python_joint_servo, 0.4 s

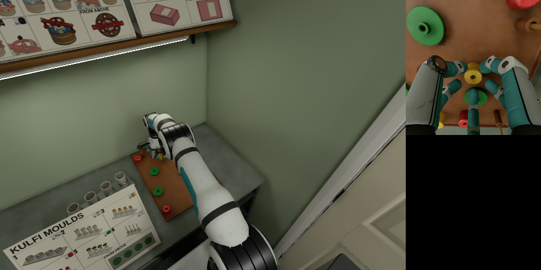R joints 7 76 46 0 59 45, 772 -86 45, -1 1 -100, 61 -79 -1, 40, tips 0 -28 146, 27 -9 146, 16 23 146, -16 23 146, -26 -8 146. Torso joints 781. Base. Camera 12 139 912, 59 -42 -69, -57 -82 0
arm.servo_j([0.123, 1.320, 0.804, 0.007, 1.022, 0.787])
arm.gripper.move(0.040)
arm.move_thumb(0.000, -0.028, 0.146)
arm.move_index(0.027, -0.009, 0.146)
arm.move_middle(0.016, 0.023, 0.146)
arm.move_ring(-0.016, 0.023, 0.146)
arm.move_little(-0.026, -0.008, 0.146)
torso.move(0.781)
base.move(0.000, 0.000, 0.000)

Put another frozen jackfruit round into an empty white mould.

arm.servo_j([0.122, 1.341, 0.794, 0.002, 1.008, 0.797])
arm.move_index(0.026, -0.009, 0.146)
arm.move_middle(0.017, 0.023, 0.146)
arm.move_little(-0.027, -0.009, 0.146)
